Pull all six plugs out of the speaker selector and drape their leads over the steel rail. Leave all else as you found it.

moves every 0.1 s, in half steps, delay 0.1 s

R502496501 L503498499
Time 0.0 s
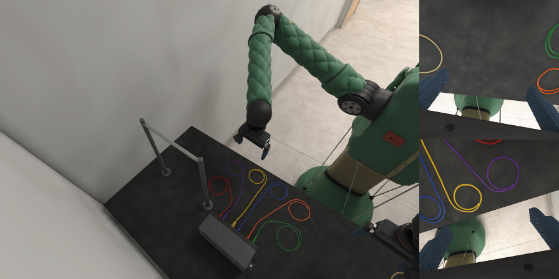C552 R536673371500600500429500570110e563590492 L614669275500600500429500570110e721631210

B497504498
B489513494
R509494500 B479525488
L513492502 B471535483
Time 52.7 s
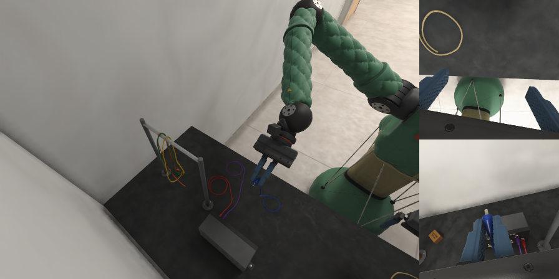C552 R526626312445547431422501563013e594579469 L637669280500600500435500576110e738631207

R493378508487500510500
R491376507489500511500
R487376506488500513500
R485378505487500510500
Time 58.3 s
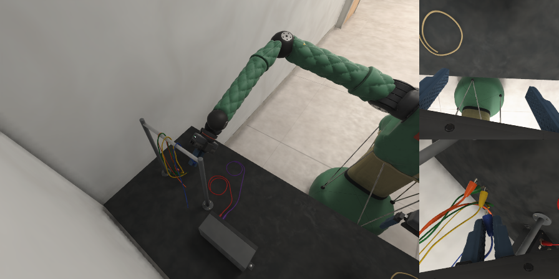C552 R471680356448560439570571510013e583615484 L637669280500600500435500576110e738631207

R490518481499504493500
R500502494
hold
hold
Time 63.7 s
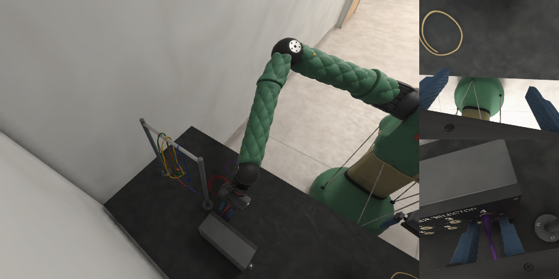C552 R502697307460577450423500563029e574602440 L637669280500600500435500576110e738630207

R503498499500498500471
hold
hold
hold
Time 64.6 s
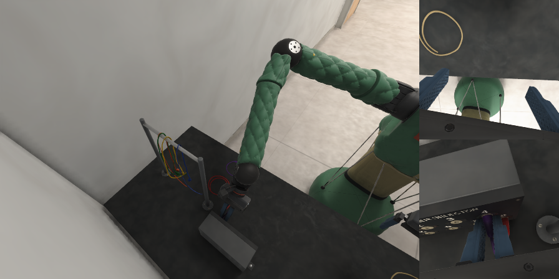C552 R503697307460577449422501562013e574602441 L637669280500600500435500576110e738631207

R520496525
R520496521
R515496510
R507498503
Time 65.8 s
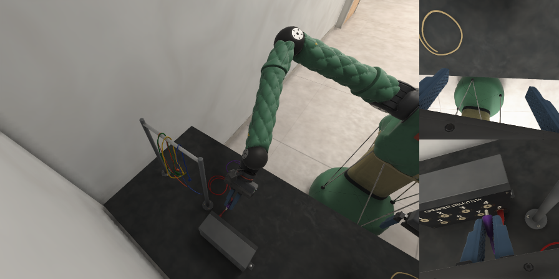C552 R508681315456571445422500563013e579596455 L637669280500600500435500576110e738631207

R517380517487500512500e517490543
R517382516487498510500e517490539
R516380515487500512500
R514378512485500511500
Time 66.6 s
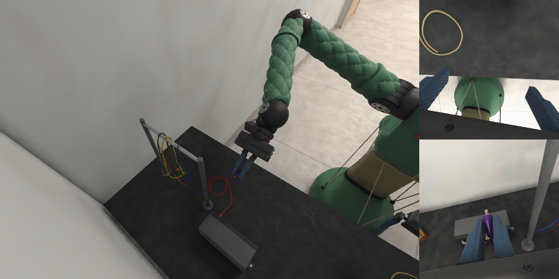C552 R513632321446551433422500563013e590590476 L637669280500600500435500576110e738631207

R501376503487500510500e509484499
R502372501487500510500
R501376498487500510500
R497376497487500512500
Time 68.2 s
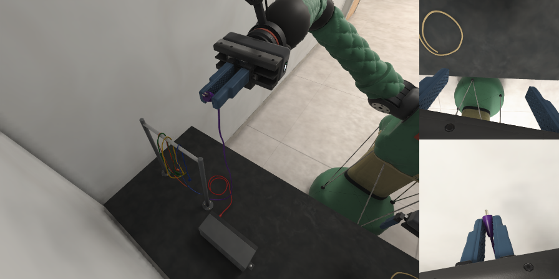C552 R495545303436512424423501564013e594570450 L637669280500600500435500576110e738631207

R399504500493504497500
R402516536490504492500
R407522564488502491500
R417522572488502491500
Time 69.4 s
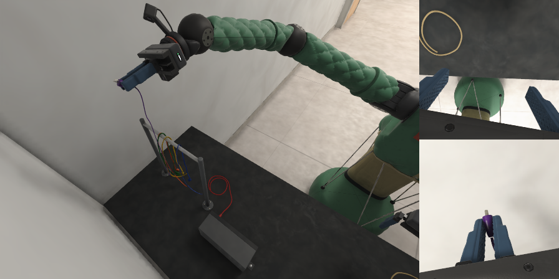C552 R454558335434510426432534565013e580594457 L637669281500600500435500576110e738630207

R576530580483504472500
R575532582484504470500e528530597
R571540580482502469500
R570550578480504468500
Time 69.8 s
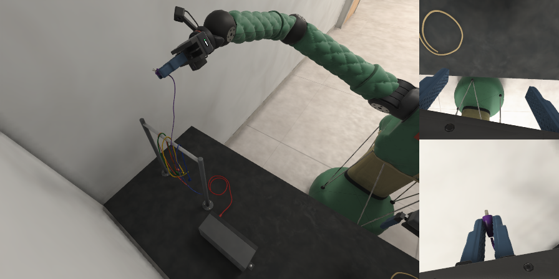C552 R469565353434513426443555561013e588597481 L637669280500600500435500576110e738631207

R564564571480504468500
R557572562482504469500
R545576548483506467500
R533576535486510466500
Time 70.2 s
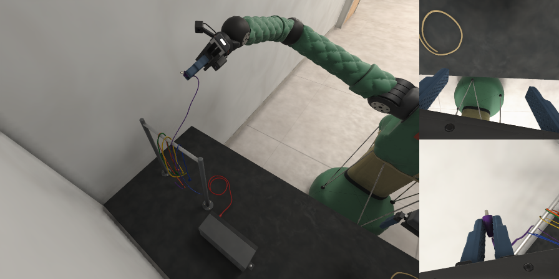C552 R481578368435517426459574553013e595609501 L637669280500600500435500576110e738631207

R524582527486512464500
R519590523488512465500e501544520
R513598516488512465500
R509604510488512465500
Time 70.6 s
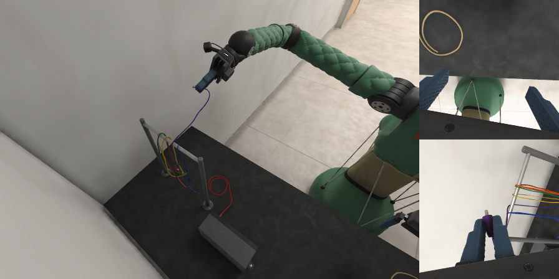C552 R486596375434525429483587547013e597619509 L637669280500600500435500576110e738631206

R505608504486512464500
R503608503486512464500
R501604498487510467500
R500600494488510465500
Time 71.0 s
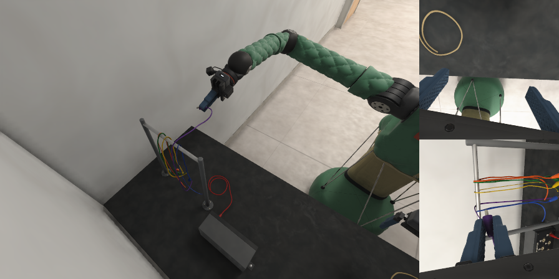C552 R487619376436535432510592538013e598626512 L637669280500600500435500576110e738631207

R497592490486512464500
R495586485487512467500e482494475
R491586479489512470500e477490467
R487590473490512470500e473480459
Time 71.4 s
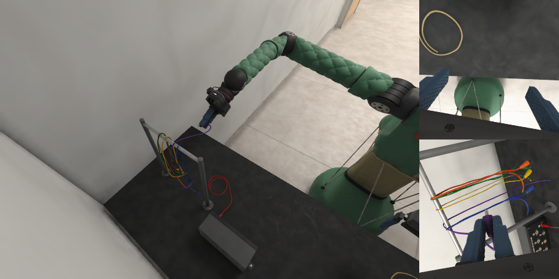C552 R485639374440544433535590527013e596628511 L637669280500600500435500576110e738631207

R481594467493512474500e466472445
R480598459496512477500e461468435
R475600449498514478500e455466419
R471592443496514477500
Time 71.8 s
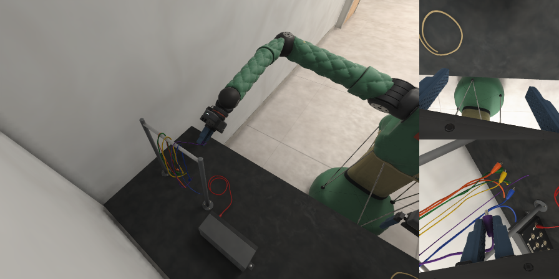C552 R481660367444552435554582519013e591624503 L637669280500600500435500576110e738631207

R471584439496512477500
R472574441497512480500
R477558450498510484500
R483540463498508488500
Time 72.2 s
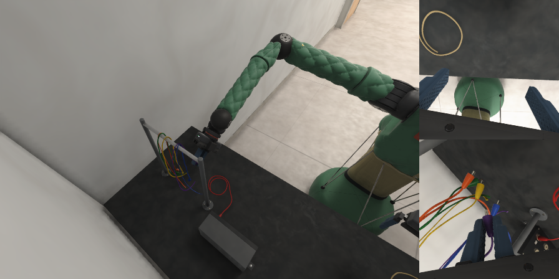C552 R474679355448559439569572511013e582618485 L637669280500600500435500576110e738631207

R492518482499504493500
hold
hold
hold
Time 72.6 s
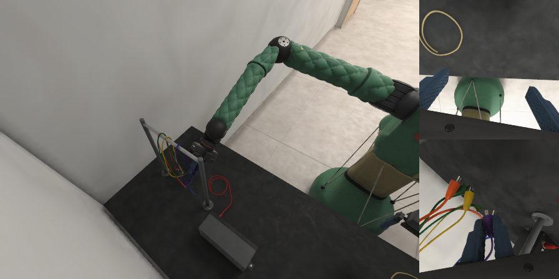C552 R471685350449562440573568508013e579618478 L637669280500600500435500576110e738631207

hold
hold
R504496500
hold
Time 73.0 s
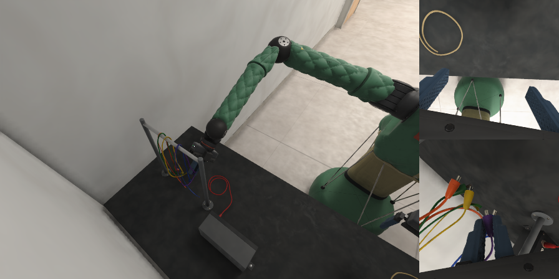C552 R471685350449562440573568508013e579618478 L637669280500600500435500576110e738631207

hold
hold
R504494500500500500516
hold
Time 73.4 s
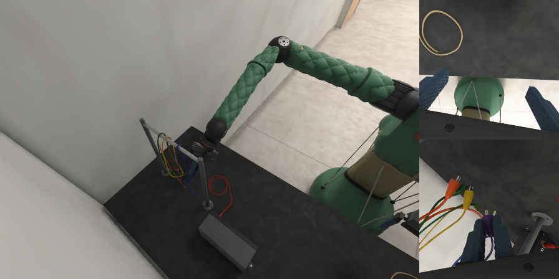C552 R471685350449562440573568508013e579618478 L637669280500600500435500576110e738631207

hold
hold
R507492503501500503500
R517480516504496506500
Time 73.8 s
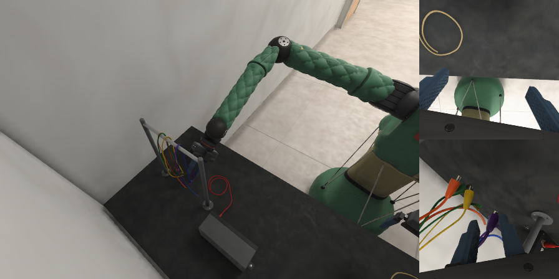C552 R471685350449562440573568508029e579618478 L637669280500600500435500576110e738631207

R535466527508490507500
R556456531513484512500
R571458522517476517500
R561474505524466525500
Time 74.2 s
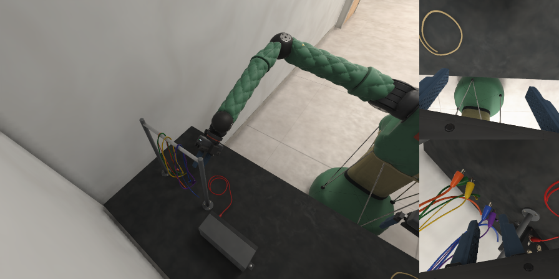C552 R479678355450562440567572518029e583617486 L637669281500600500435500576110e738631207

R544494487531458530500
R537508472534454533500e487504478
R541516463533452535500
R547518458533452535500
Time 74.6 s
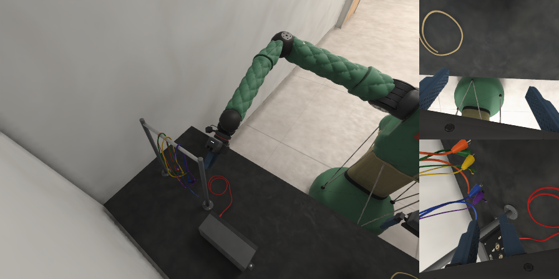C552 R488678352454565440540576551029e584618489 L637669280500600500435500576110e738631207

R550518456534452533500
R550518456532454532500
R551520454532454534500
R548520457532454534500
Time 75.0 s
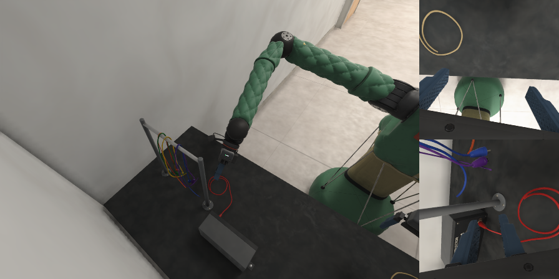C552 R498683343458569441500566576029e582615484 L637669280500600500435500576110e738631207

R546520456534454533500
R540518460534454533500
R535518460534454533500
R526520461532456532500
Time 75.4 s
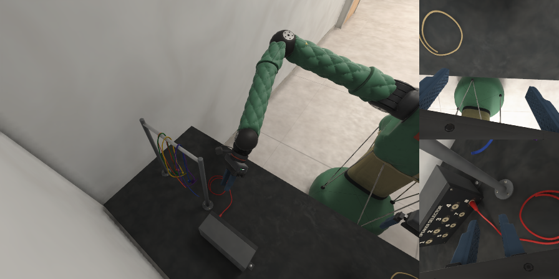C552 R506688334460573444460541582029e580610476 L637669280500600500435500576110e738631207

R516522455530458532500
R501530444527460528500e474492410
R486536438524464525500e471500400
R479532451520474521500e476506410
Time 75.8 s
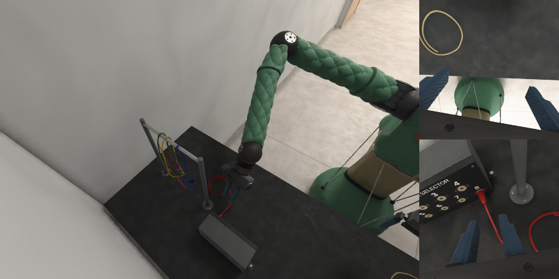C552 R508694324461576448431513571029e577606463 L637669280500600500435500576110e738631207

R482522465513482516500
R491506486506490507500
hold
hold
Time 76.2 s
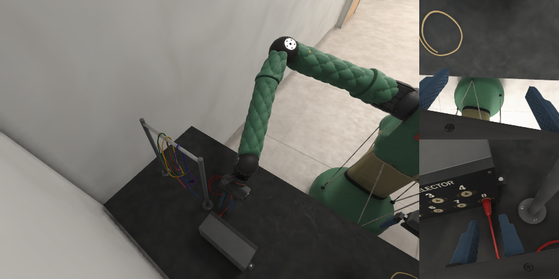C552 R504699317460577450422500563029e575606452 L637669280500600500435500576110e738630207

hold
R494508489
R484522476
R480528470
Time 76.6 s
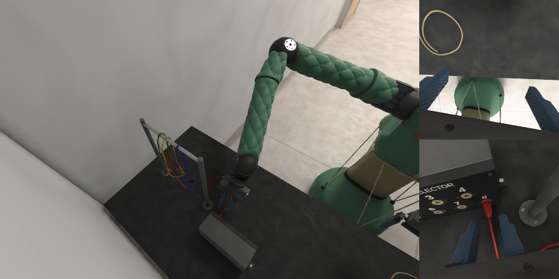C552 R503700316460577450422501563029e574606451 L637669280500600500435500576110e738631207

R483526472
R489516480
R494508487
R498502495
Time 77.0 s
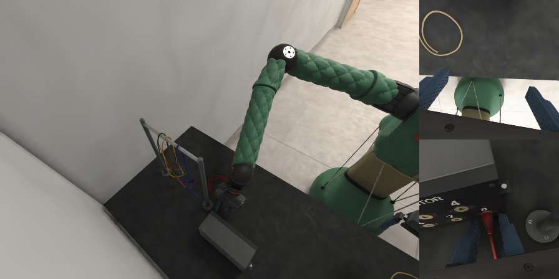C552 R499705311460577450422501563029e572609443 L637669280500600500435500576110e738631207

R501500498
hold
hold
R502496501501500503471
hold
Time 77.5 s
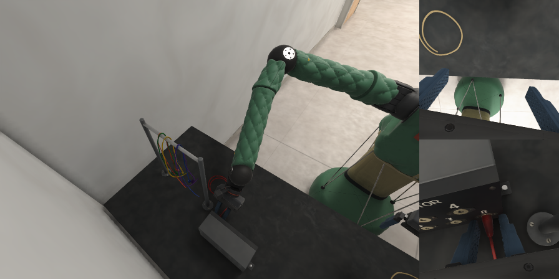C552 R498706310460577450422501563029e572609442 L637669280500600500435500576110e738630207

hold
hold
hold
hold
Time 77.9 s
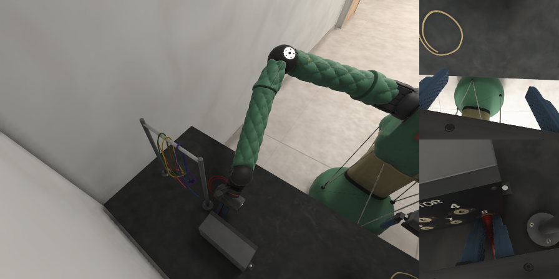C552 R498706310460577450422500562013e572609441 L637669280500600500435500576110e738630207

R504496501500502500500
R508496507
R513496512
R517496517
R519496523
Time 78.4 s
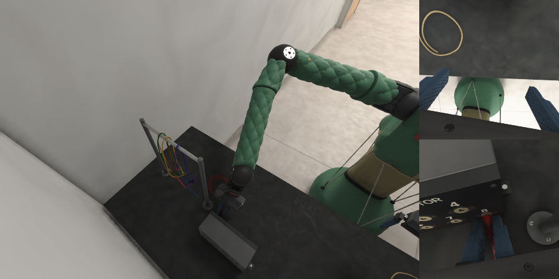C552 R499706311459576450422500563013e572609442 L637669280500600500435500576110e738630207

R521496523
R517496516
hold
hold
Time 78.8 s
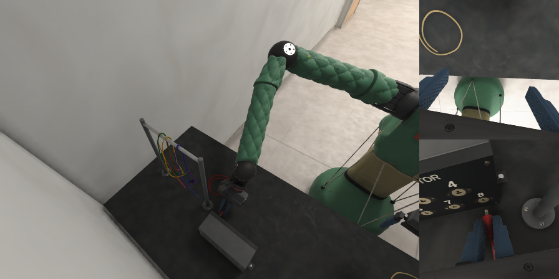C552 R502706315459577450422500563013e573608447 L637669281500600500435500576110e738630207

hold
hold
R507468505497500503500
R510440508494500504500
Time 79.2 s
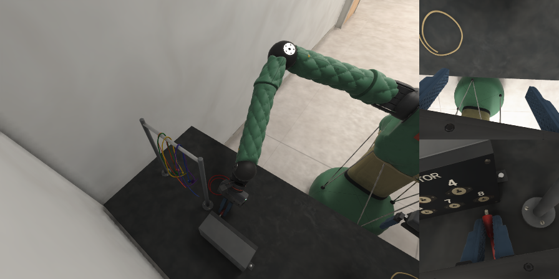C552 R502706315459577450422500563013e573608447 L637669280500600500435500576110e738631207

R514410514491500507500
R516392515490500509500
R516382515487500510500e516484545
R516382515487498510500e517488543
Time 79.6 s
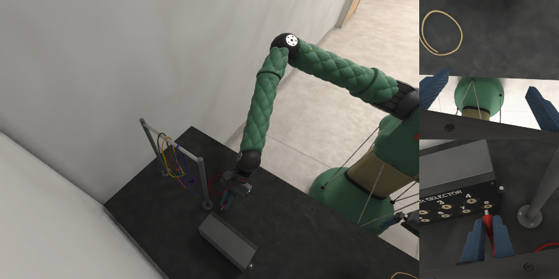C552 R504690318456572446423500563013e577603456 L637669280500600500435500576110e738630207

R515380517487500510500e518488542
R516380515487500510500
R516378515487500510500
R516376515487500510500
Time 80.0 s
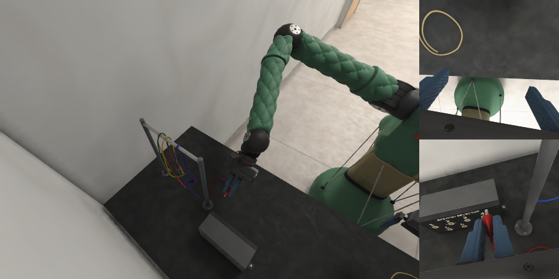C552 R507666321451563440422500563013e582600468 L637669280500600500435500576110e738631207

R514378512487500510500
R511378509487500510500e512488518
R510378508487500510500e511490515
R509380506487500510500e511486509
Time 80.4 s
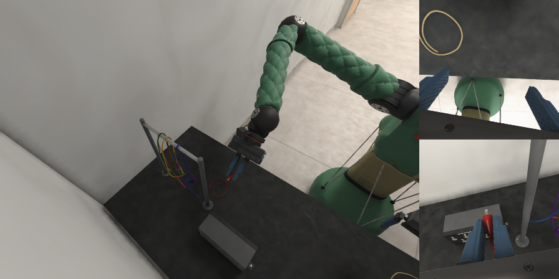C552 R509640324447554434422500563013e587596477 L637669280500600500435500576110e738631207

R507378503487500512500e510482502
R506376500487500512500e509478495
R505374498487500510500e508476490
R503374497487500510500e507474483
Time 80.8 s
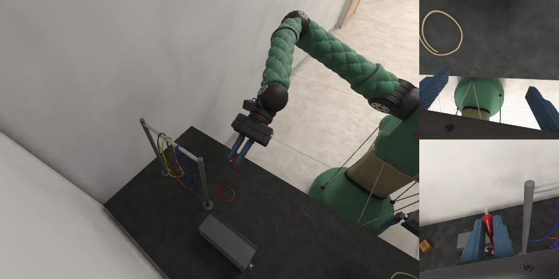C552 R510616325443543430422500563013e590593481 L637669280500600500435500576110e738631207

R500376494487500510500e506472479
R499378491489500511500e504472474
R498374488487500510500
R498374488487500510500
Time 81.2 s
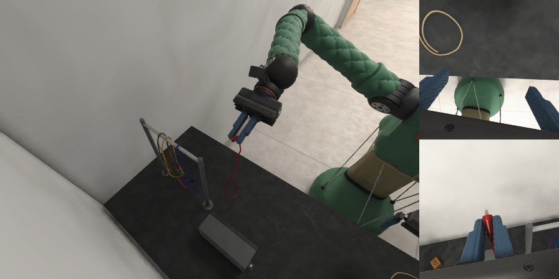C552 R510591323441533426422500563013e593587479 L637669280500600500435500576110e738631207

R496376488487500512500
R495376485487500512500
R485382472487502512500e495472444
R473388459485502511500e490470427
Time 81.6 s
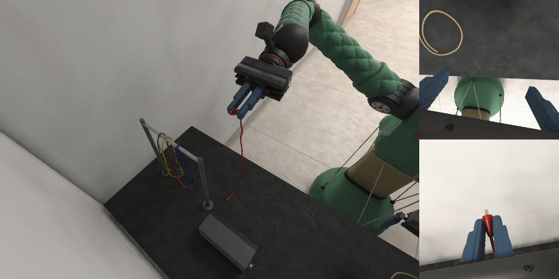C552 R508566321439522424422500563013e595580475 L637669280500600500435500576110e738631207

R459414441488502508500e487470404
R448434425493502506500e482474385
R435454416496504505500e475486369
R426470421494504504500
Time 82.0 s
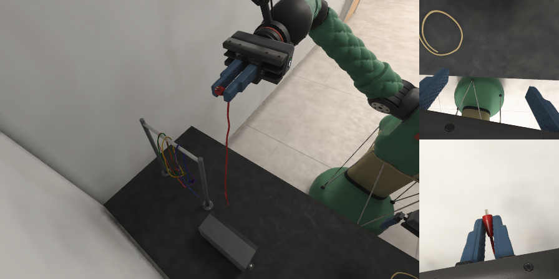C552 R499547309437513423423501563013e594573459 L637669280500600500435500576110e738631207

R413490448493506501500
R400502479490504498500
R400514523490504494500
R406524553489502489500
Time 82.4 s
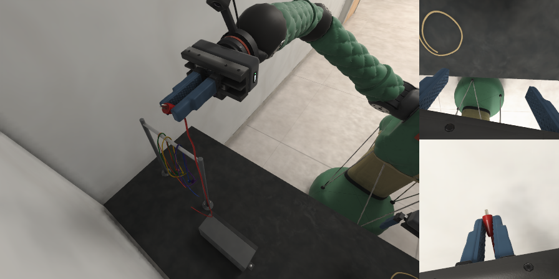C552 R481544298435510424424503565013e588576439 L637669280500600500435500576110e737630207

R413528571487502488500
R425530575487502488500
R443532583488502487500
R465532592489504485500
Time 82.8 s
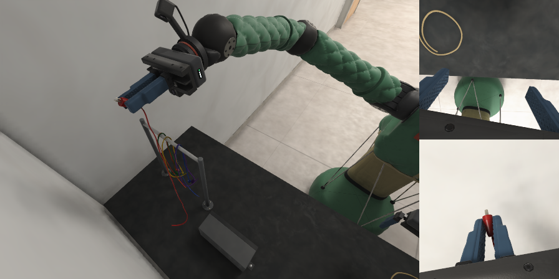C552 R462550310435509425426515566013e581587439 L637669281500600500435500576110e738630207

R504530592485504479500
R538528593481504473500
R565526591481504471500
R574526584483504472500
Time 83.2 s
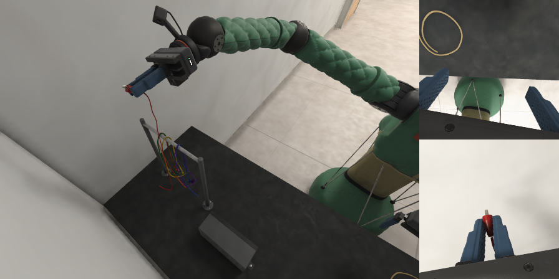C552 R460558330434510425432534565013e582592457 L637669280500600500435500576110e738630207

R577528583483504472500e523526598
R575534582483502472500e521534593
R571542580482502469500e524542591
R572550578480504468500e523550587
